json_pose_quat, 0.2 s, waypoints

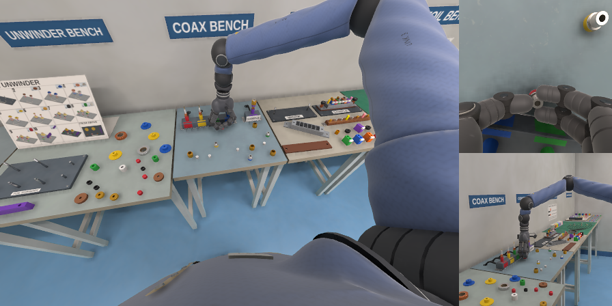R 775 -95 19, -2 7 -100, -19 98 7, 2, tips 0 -15 158, 15 10 159, -15 10 159. Base. Camera 133 -18 567, 63 -11 -77, -18 -98 0
{"arm": {"position": [0.775, -0.095, 0.019], "rotation": [0.005, 0.096, -0.995, -0.035], "gripper": 0.002, "thumb": [0.000, -0.015, 0.158], "index": [0.015, 0.010, 0.159], "middle": [-0.015, 0.010, 0.159]}, "base": [0.000, 0.000, 0.000]}

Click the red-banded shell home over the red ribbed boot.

{"arm": {"position": [0.778, -0.087, 0.051], "gripper": 0.000, "thumb": [0.000, -0.011, 0.157], "index": [0.015, 0.006, 0.159], "middle": [-0.015, 0.006, 0.158]}}
